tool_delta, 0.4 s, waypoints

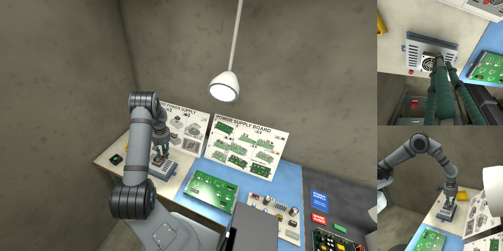R -149 781 637, -1 100 -1, 85 1 53, 30. Base. Camera 887, 0 65 76, 100 0 0

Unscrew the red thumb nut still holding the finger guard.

R500500500499500603500 B499500500
